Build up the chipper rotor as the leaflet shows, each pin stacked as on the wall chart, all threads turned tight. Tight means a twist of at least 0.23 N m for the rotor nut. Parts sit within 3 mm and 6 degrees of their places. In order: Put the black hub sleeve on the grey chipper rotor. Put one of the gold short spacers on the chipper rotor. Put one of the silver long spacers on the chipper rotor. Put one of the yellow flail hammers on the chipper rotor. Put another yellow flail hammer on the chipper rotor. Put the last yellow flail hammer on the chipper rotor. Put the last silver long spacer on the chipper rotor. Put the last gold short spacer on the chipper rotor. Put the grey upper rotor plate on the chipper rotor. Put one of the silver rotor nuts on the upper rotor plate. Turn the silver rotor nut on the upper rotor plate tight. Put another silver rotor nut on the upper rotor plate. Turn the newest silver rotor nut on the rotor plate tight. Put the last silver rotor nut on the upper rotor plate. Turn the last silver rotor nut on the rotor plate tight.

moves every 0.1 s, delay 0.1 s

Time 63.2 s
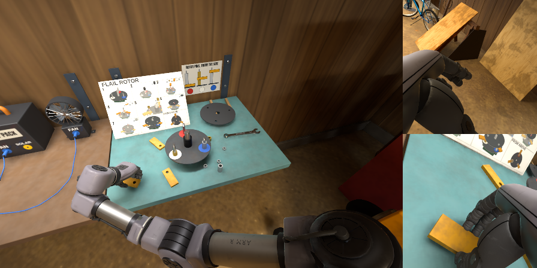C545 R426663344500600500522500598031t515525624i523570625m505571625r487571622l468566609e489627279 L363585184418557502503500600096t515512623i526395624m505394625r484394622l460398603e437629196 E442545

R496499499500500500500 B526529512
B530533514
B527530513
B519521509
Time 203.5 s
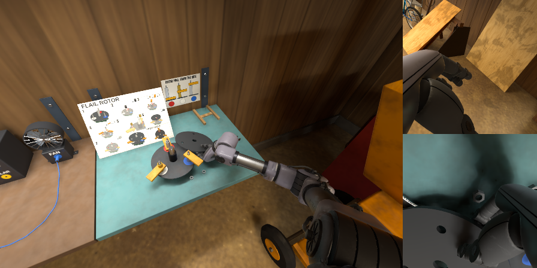C545 R505676401440533573497590457003t515536625i521554626m505554625r489552622l471553610e592631321 L363585184418557502503500600096t515512623i526395624m505394625r484394622l460398603e438630196 E442545

Rt504535482i499484492m500492496r500494497l500497499
Rt504534483l500496499
Rl500496499
Rl500496499
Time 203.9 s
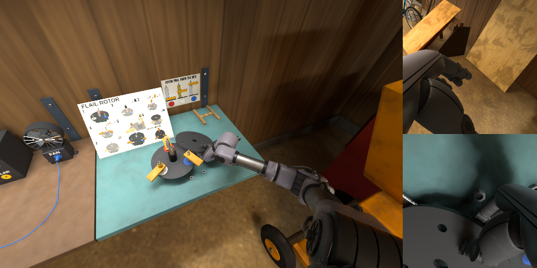C545 R505676401440532573497590457000t515538624i521554625m505553625r489553622l471554610e591631321 L363585184418557503503500600096t515512623i526395624m505394625r484394622l460398603e438630196 E442545

Rl500496499
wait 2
R500497500505502501500
R500494501510503501500
R500492502512503502500
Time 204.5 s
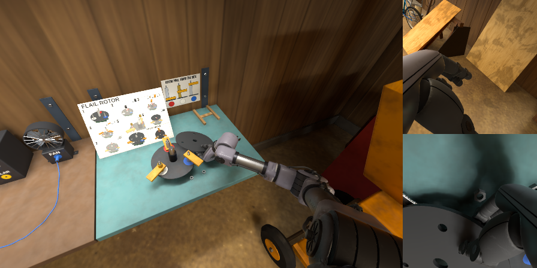C545 R505676401441529575496592462000t515539624i521554625m505554625r489553622l471553610e592632319 L363585184418557503503500600096t515512623i526395624m505394625r484394622l460398603e438630196 E442545

R500490503513502502500
R500489503513501503500
R500487504514500504500t505531484i498481491m500490495l499499500
R500487505515500504500
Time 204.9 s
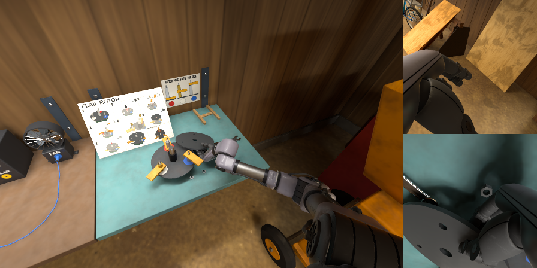C545 R505672402442513581493597479000t515540624i521555625m505554625r489552622l471550609e593635315 L363585184418557502503500600096t515512623i526395624m505394625r484394622l460398603e438629196 E442545

R500485506515499504500
R499482507514498504500t504531484l500499500
R499478508513497504500
R499476507511498503500t503529485i498478491m500485493l500498499
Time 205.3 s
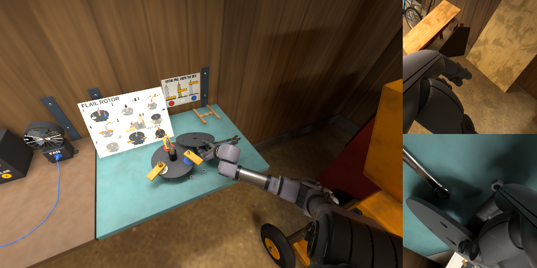C545 R506668404441498581490599495003t516541623i522560626m505559627r489553622l471550609e595635314 L363585184418557502503500600096t515512623i526395624m505394625r484394622l460398603e438629197 E442545

R500477505t502528487m500483492
R500476503
R501478503
R500485504t502527487m500482491l499501500
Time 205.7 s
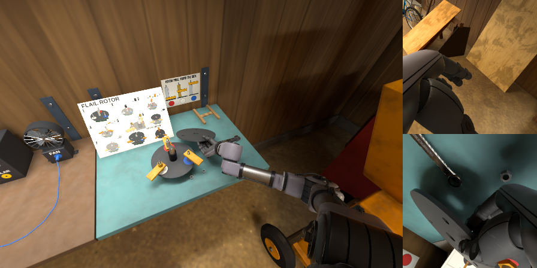C545 R507659404440494580490599499004t516541623i522561627m505559627r489552622l472548608e600629318 L363585184418557502503500600096t515512623i526395624m505394625r484394622l460398603e438629196 E442545

R499492504
R498496503504500503500
hold
Rt501526487l499501501
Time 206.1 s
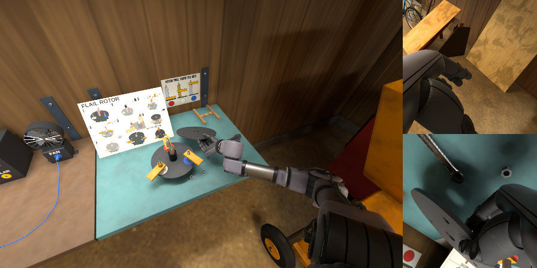C545 R507658404440494579489599500004t516542623i522561627m505559627r489552622l471549608e601627318 L363585184418557502503500600096t515512623i526395624m505394625r484394622l460398603e438629196 E442545

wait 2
R498495504
R498494505i498475490m500481490l500499500
R498493506
R498494505505500503500
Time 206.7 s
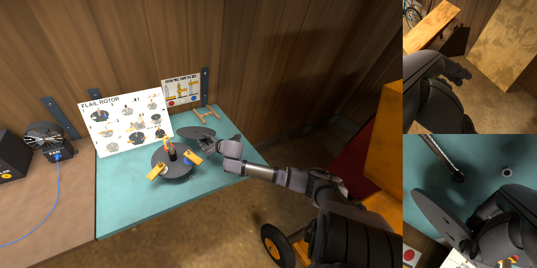C545 R507657405440494579489599500004t516542623i522561627m505559627r489552622l471550609e600627319 L363585184418557502503500600096t515512623i526395624m505394625r484394622l460398603e438629196 E442545

R498495504506500504500t500526488l500498499
hold
hold
R498484503504500502500l499501500
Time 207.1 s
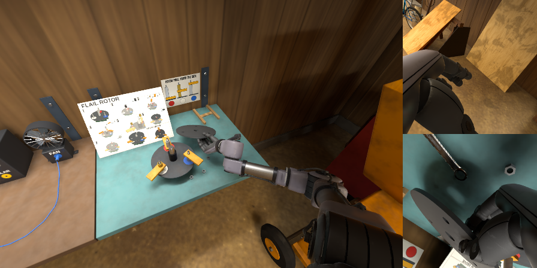C545 R507657405440491579488599502004t516541624i522561627m505559627r489552622l472548608e600628318 L363585184418557502503500600096t515512623i526395624m505394625r484394622l460398603e438629196 E442545

R498471502505499502500
R496458500508499502500t504530484m500485493
R494456497509499502500
R488459487511498502500
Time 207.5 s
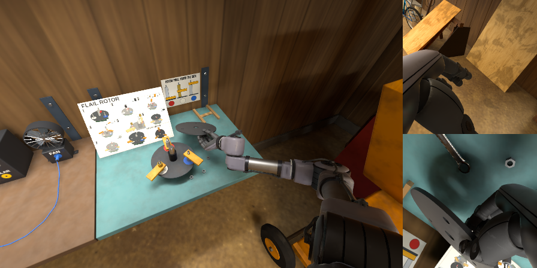C545 R506645404439489578489599505004t516542623i522562627m505559627r489552622l471549608e606611327 L363585184418557503503500600096t515512623i526395624m505394625r484394622l460398603e438629196 E442545

R484467480512497502500
R480478474513497502500
R478488470514496502500
R476498467514496502500t502528485r500496498l499501500
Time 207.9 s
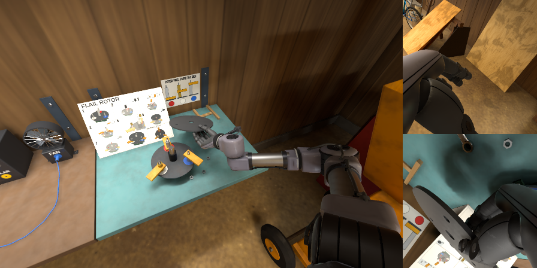C545 R500635394435481574489598516004t517542623i522562627m505559627r489551622l471549608e604620322 L363585184418557503503500600096t515512623i526395624m505394625r484394622l460398603e438630196 E442545

R476503468514497502500
R476506470514498502500
R476508469513497502500
R476509469513497502500
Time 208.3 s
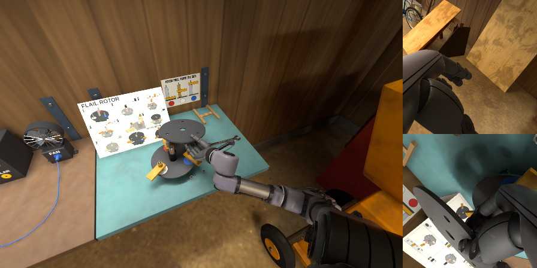C545 R490638379432472567490595529004t517542623i522562627m505560627r489551621l471550608e589648298 L363585184418557502503500600096t515512623i526395624m505394625r484394622l460398603e438629196 E442545

R478508472513497502500
R481506476512498502500
R485503481510498502500t500528486l499501500
R491498491
